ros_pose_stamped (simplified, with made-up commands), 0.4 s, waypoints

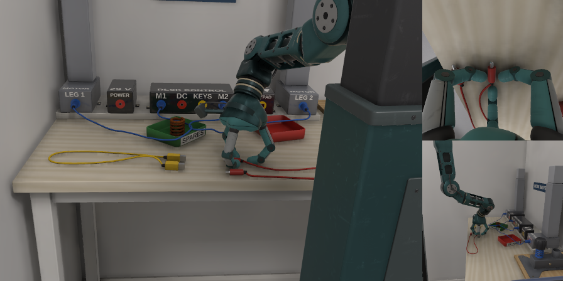R 284 106 778, 0 0 -100, 71 -70 0, 25, tips 0 -21 136, 18 10 136, -18 11 136. Base. Camera -549 376 1189, 90 -22 -38, -22 -98 4
pose: {position: {x: 0.2844, y: 0.1059, z: 0.7776}, orientation: {x: 0.922, y: 0.387, z: -0.003, w: 0.001}}
gripper: {position: 0.0248}
thumb: {thumb_x: 0.0000, thumb_y: -0.0205, thumb_z: 0.1362}
index: {index_x: 0.0177, index_y: 0.0102, index_z: 0.1361}
middle: {middle_x: -0.0184, middle_y: 0.0106, middle_z: 0.1363}
base: {forward: 0.0000, left: 0.0000, turn_left: 0.000}

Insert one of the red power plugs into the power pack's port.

pose: {position: {x: 0.2833, y: 0.1059, z: 0.7755}, orientation: {x: 0.922, y: 0.387, z: -0.003, w: 0.001}}
gripper: {position: 0.0157}
thumb: {thumb_x: 0.0000, thumb_y: -0.0165, thumb_z: 0.1361}
index: {index_x: 0.0137, index_y: 0.0082, index_z: 0.1361}
middle: {middle_x: -0.0144, middle_y: 0.0086, middle_z: 0.1363}
base: {forward: -0.0001, left: 0.0000, turn_left: 0.000}
